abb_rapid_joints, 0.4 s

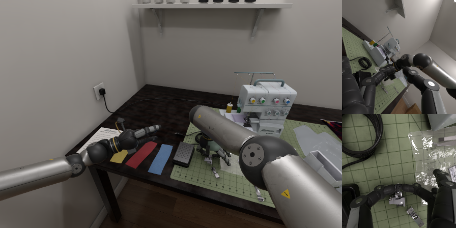R joints 93 -23 -145 28 -62 36 -116, 706 11 6, 19 -15 -97, -6 -99 14, 12, tips 0 -17 129, 23 81 144, 0 13 131, -23 82 143. L joints 25 73 -51 108 21 27 -152, 597 237 199, 64 -75 18, -59 -33 74, 15, tips 0 17 145, 23 -102 129, 0 -16 146, -23 -101 131. Torso joints 600. Camera 139 30 595, 80 26 -55, 31 -95 0
T_ROB_R: MoveAbsJ [93.2,-23.0,-144.9,27.5,-62.0,35.6,-115.6], vmax, fine, tool0;
T_ROB_R: g_MoveTo 11.6;
T_ROB_R: Set_thumb [0.0,-16.5,129.4];
T_ROB_R: Set_index [23.0,80.6,143.6];
T_ROB_R: Set_middle [0.0,12.8,131.2];
T_ROB_R: Set_ring [-23.0,82.3,142.8];
T_ROB_L: MoveAbsJ [24.7,73.3,-51.5,108.4,20.6,26.7,-151.6], vmax, fine, tool0;
T_ROB_L: g_MoveTo 15.4;
T_ROB_L: Set_thumb [0.0,17.3,145.0];
T_ROB_L: Set_index [23.0,-102.2,129.5];
T_ROB_L: Set_middle [0.0,-15.7,146.1];
T_ROB_L: Set_ring [-23.0,-100.8,130.9];
Set_torso [600.3];

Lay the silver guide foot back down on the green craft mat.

T_ROB_R: MoveAbsJ [92.7,-23.4,-145.8,26.6,-61.4,36.4,-115.3], vmax, fine, tool0;
T_ROB_R: g_MoveTo 0.0;
T_ROB_R: Set_thumb [0.0,-12.3,126.7];
T_ROB_R: Set_index [23.0,81.0,143.4];
T_ROB_R: Set_middle [0.0,5.8,127.4];
T_ROB_R: Set_ring [-23.0,80.7,143.9];
T_ROB_L: g_MoveTo 15.6;
T_ROB_L: Set_thumb [0.0,17.2,145.1];
T_ROB_L: Set_index [23.0,-101.6,130.1];
T_ROB_L: Set_middle [0.0,-15.9,146.2];
T_ROB_L: Set_ring [-23.0,-103.1,128.6];
